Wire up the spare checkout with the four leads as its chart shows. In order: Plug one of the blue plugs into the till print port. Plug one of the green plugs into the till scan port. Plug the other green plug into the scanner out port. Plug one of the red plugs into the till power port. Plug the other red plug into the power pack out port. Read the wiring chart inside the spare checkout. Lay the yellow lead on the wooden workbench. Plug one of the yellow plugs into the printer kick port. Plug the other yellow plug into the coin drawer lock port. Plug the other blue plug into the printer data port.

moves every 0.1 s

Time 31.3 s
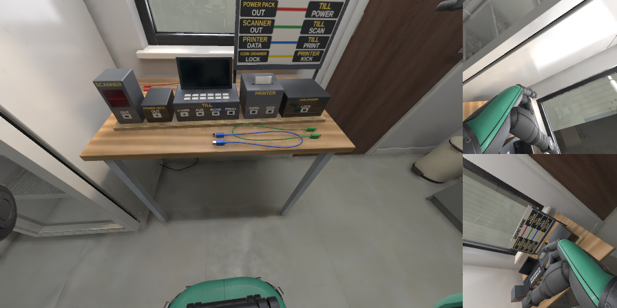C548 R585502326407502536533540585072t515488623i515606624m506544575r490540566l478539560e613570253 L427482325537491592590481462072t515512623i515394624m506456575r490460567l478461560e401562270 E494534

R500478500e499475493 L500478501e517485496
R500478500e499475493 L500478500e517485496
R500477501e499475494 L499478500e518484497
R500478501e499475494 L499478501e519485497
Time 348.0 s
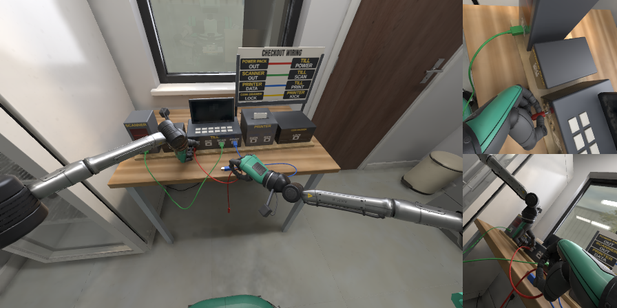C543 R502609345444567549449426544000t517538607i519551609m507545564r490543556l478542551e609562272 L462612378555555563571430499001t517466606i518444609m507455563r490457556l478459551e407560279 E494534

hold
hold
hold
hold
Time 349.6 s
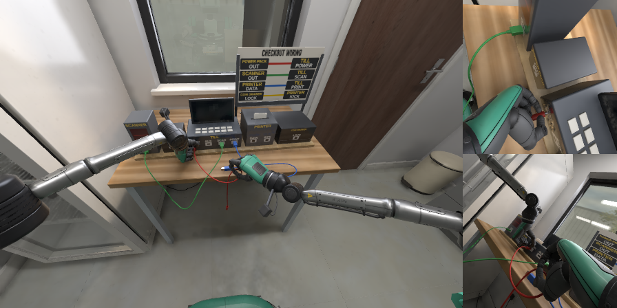C543 R502609345444567549449426544000t517538607i519551609m507545564r490543556l478542551e609562272 L462612378555555563571430500001t517466606i518444609m507455563r490457556l478459551e407560279 E494534

hold
hold
hold
hold
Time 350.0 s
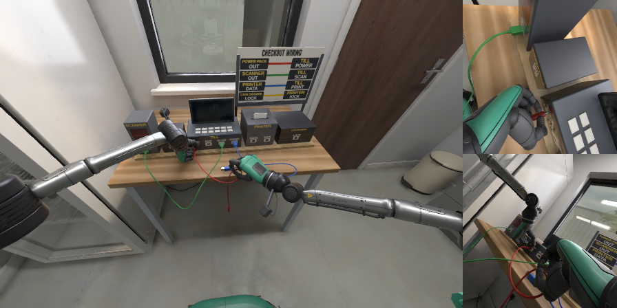C543 R502609345444567549449426544000t517538607i519551609m507545564r490543556l478542551e609562272 L462612378555555563571430500001t517466606i518444609m507455563r490457556l478459551e407560279 E494534

hold
hold
hold
hold
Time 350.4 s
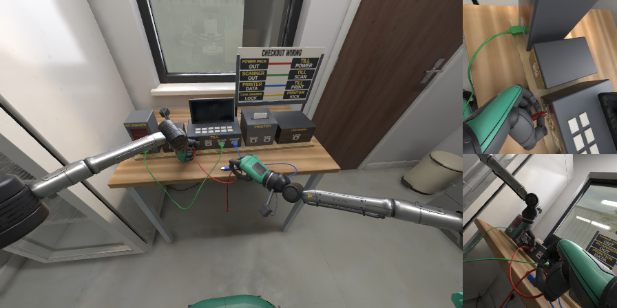C543 R502609345444567549449426544000t517538607i519551609m507545564r490543556l478542551e609562272 L462612378555555563571430500001t517466606i518444609m507455563r490457556l478459551e407560279 E494534

hold
hold
hold
hold
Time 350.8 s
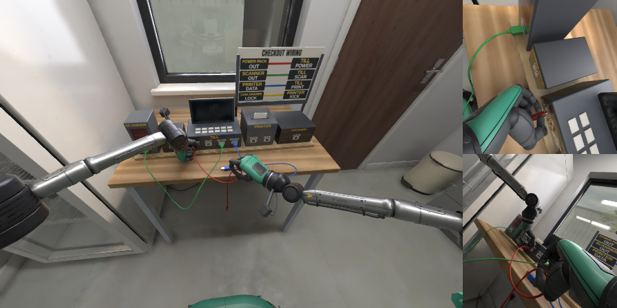C543 R502609345444567549449426544000t517538607i519551609m507545564r490543556l478542551e609562272 L462612378555555563571430500001t517466606i518444609m507455563r490457556l478459551e407560279 E494534

hold
hold
hold
L499497503
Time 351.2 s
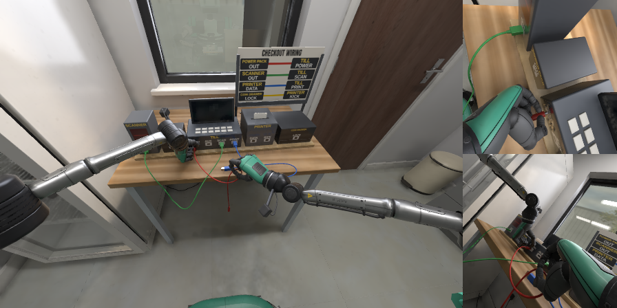C543 R502609345444567549449426544000t517538607i519551609m507545564r490543556l478542551e609562272 L462612378555555563571430500001t517466606i518444609m507455563r490457556l478459551e407560279 E494534

L499497504
hold
hold
hold
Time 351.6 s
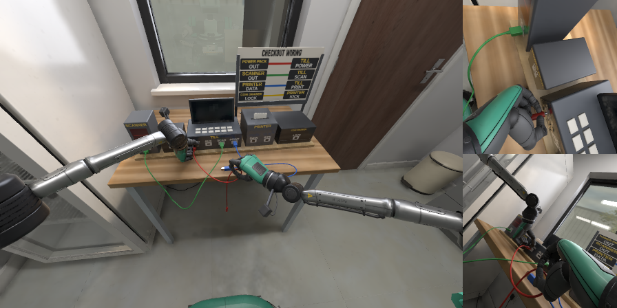C543 R502609345444567549449426544000t517538607i519551609m507545564r490543556l478542551e609562272 L462611379555555563571430499001t517466606i518444609m507455563r490457556l478459551e407559280 E494534

hold
hold
hold
hold
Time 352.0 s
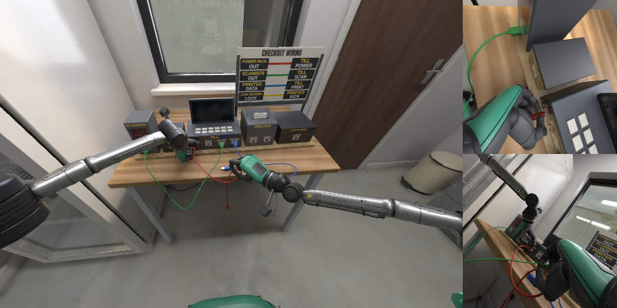C543 R502609345444567549449426544000t517538607i519551609m507545564r490543556l478542551e609562272 L462611379555555563571430499001t517466606i518444609m507455563r490457556l478459551e407559280 E494534

hold
hold
Lt503488494i503514491l500499500
hold
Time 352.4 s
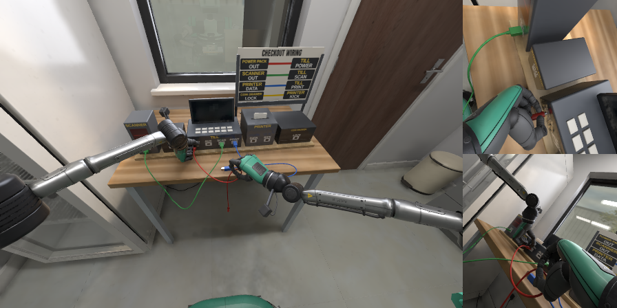C543 R502609345444567549449426544000t517538607i519551609m507545564r490543556l478542551e609562272 L462611379555555563571430499001t517466606i518444609m507455563r490457556l478459551e407559280 E494534

hold
hold
hold
hold
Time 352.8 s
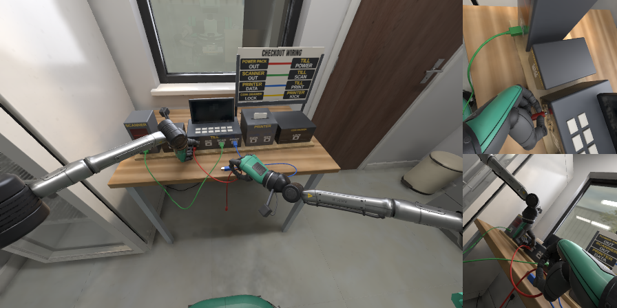C543 R502609345444567549449426544000t517538607i519551609m507545564r490543556l478542551e609562272 L462611379555555563571430499001t517466606i518444609m507455563r490457556l478458551e407559280 E494534

hold
hold
hold
hold
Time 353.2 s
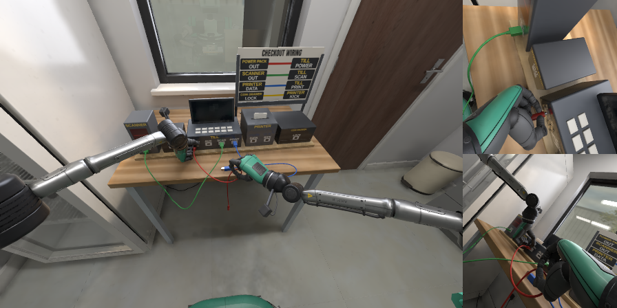C543 R502609345444567549449426544000t517538607i519551609m507545564r490543556l478542551e609562272 L462611379555555563571430499001t517466606i518444609m507455563r490457556l478458551e407559280 E494534

hold
hold
hold
hold
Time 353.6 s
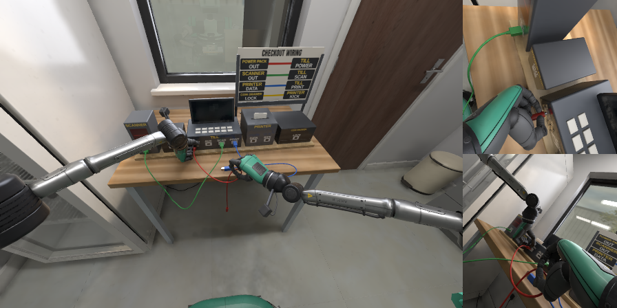C543 R502609345444567549449426544000t517538607i519551609m507545564r490543556l478542551e609562272 L462611379555555563571430499001t517466606i518444609m507455563r490457556l478458551e407559280 E494534

hold
hold
hold
hold
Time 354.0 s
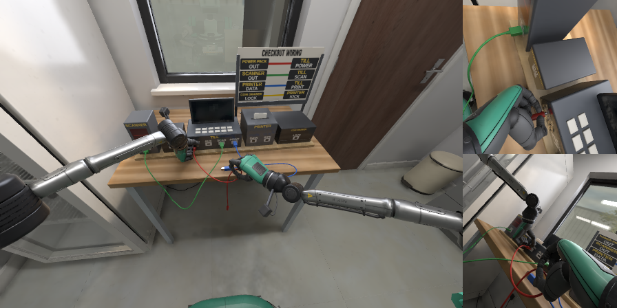C543 R502609345444567549449426544000t517538607i519551609m507545564r490543556l478542551e609562272 L462611379555555563571430499001t517466606i518444609m507455563r490457556l478458551e407559280 E494534

hold
hold
hold
hold
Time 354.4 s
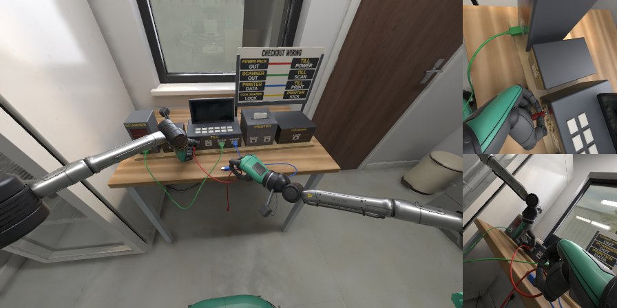C543 R502609345444567549449426544000t517538607i519551609m507545564r490543556l478542551e609562272 L462611379555555563571430499001t517466606i518444609m507455563r490457556l478458551e407559280 E494534

hold
hold
hold
hold
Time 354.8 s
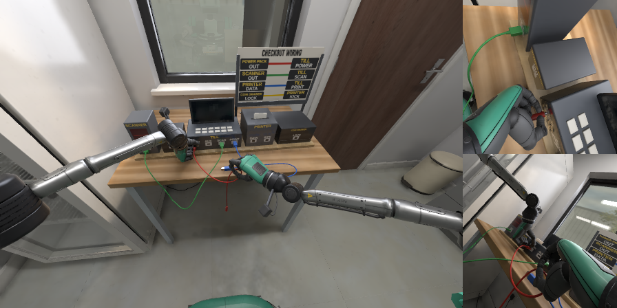C543 R502609345444567549449426544000t517538607i519551609m507545564r490543556l478542551e609562272 L462611379555555563571430499001t517466606i518444609m507455563r490457556l478458551e407559280 E494534

hold
hold
hold
hold
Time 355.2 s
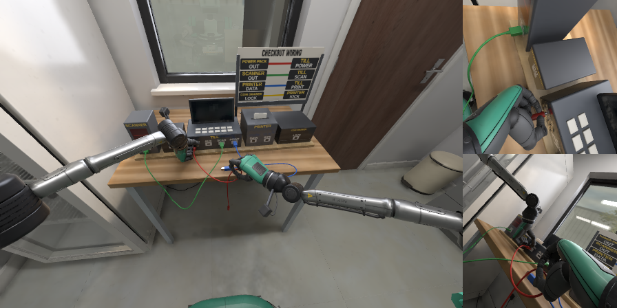C543 R502609345444567549449426544000t517538607i519551609m507545564r490543556l478542551e609562272 L462611379555555563571430499001t517466606i518444609m507455563r490457556l478458551e407559280 E494534

hold
hold
hold
Lt504488494i503514490
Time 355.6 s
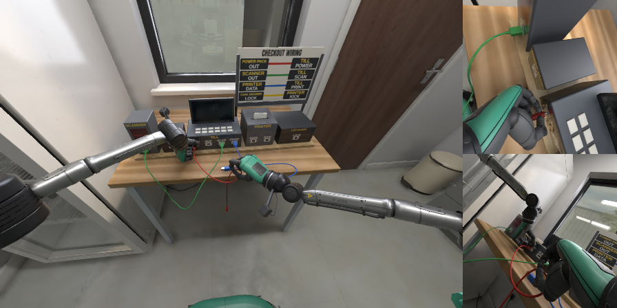C543 R502609345444567549449426544000t517538607i519551609m507545564r490543556l478542551e609562272 L462611379555555563571430499001t517466606i518444609m507455563r490457556l478458551e407559280 E494534

hold
hold
hold
hold
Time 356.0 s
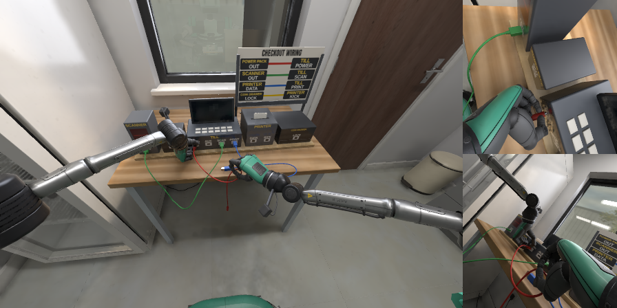C543 R502609345444567549449426544000t517538607i519551609m507545564r490543556l478542551e609562272 L462611379555555563571430499001t518466607i519444609m507455563r490457556l478458551e407559280 E494534

hold
hold
hold
hold
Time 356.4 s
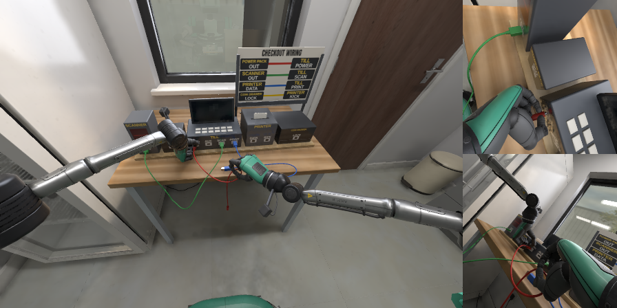C543 R502609345444567549449426544000t517538607i519551609m507545564r490543556l478542551e609562272 L462611379555555563571430499001t518466607i519444609m507455563r490457556l478458551e407559280 E494534

hold
hold
L501497503
L501497504t503482490i504518487
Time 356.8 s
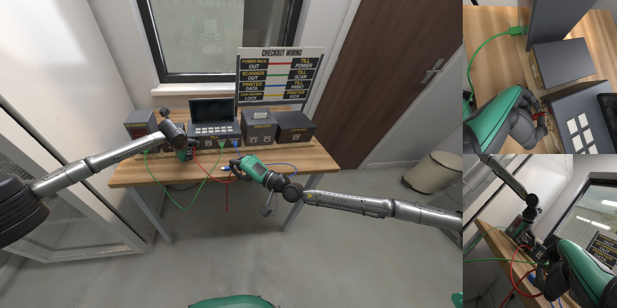C543 R502609345444567549449426544000t517538607i519551609m507545564r490543556l478542551e609562272 L462611379555555563571430500001t518466607i519444609m507455563r490457556l478458551e407559280 E494534

Lt503480489i504519486
Lt503480488
hold
Li505520485
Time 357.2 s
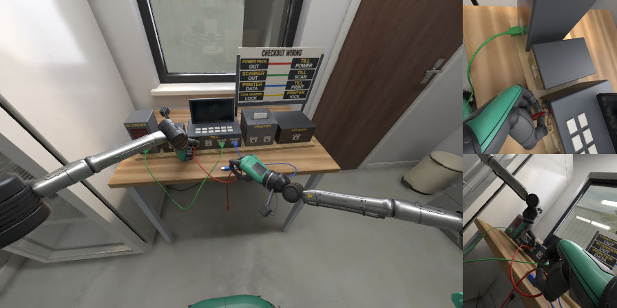C543 R502609345444567549449426544000t517538607i519551609m507545564r490543556l478542551e609562272 L462611379554555563571430500001t518466607i519444609m507455563r490457556l478458551e407559280 E494534

hold
L501497504
hold
hold
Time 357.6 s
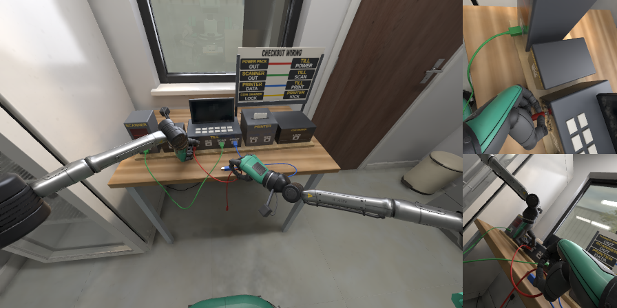C543 R502609345444567549449426544000t517538607i519551609m507545564r490543556l478542551e609562272 L462611379554555563571430500001t518466607i519444608m507455563r490457556l478458551e407559280 E494534

hold
hold
hold
hold
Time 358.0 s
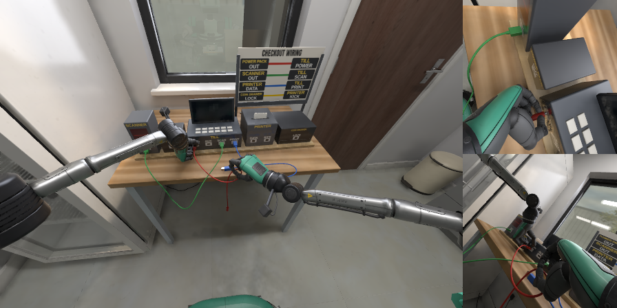C543 R502609345444567549449426544000t517538607i519551609m507545564r490543556l478542551e609562272 L462611379554555563571430500001t518466607i519444608m507455563r490457556l478458551e408559280 E494534

hold
hold
hold
hold
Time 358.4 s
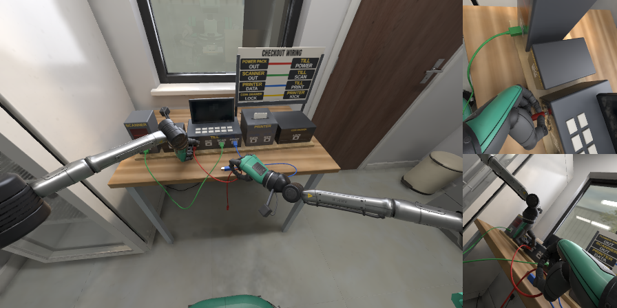C543 R502609345444567549449426544000t517538607i519551609m507545564r490543556l478542551e609562272 L462611379554555563571430500001t518466607i519444608m507455563r490457556l478458551e407559280 E494534

hold
hold
hold
hold
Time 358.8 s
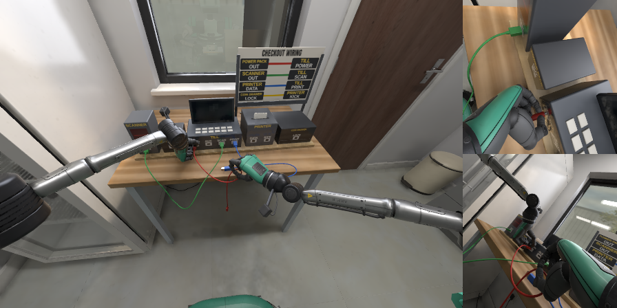C543 R502609345444567549449426544000t517538607i519551609m507545564r490543556l478542551e609562272 L462611379554555563571430500001t518466607i519444608m507455563r490457556l478458551e407559280 E494534

hold
hold
hold
hold
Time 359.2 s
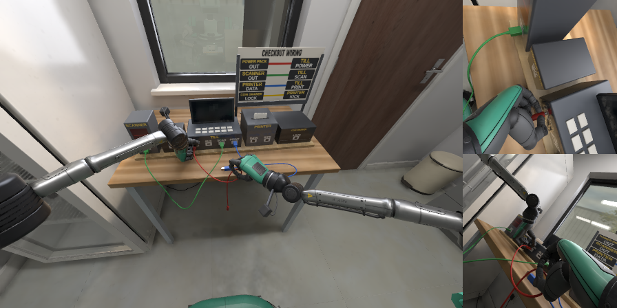C543 R502609345444567549449426544000t517538607i519551609m507545564r490543556l478542551e609562272 L462611379554555563571430500001t518466607i519444608m507455563r490457556l478458551e407559280 E494534

hold
L501497505
L502497506
hold
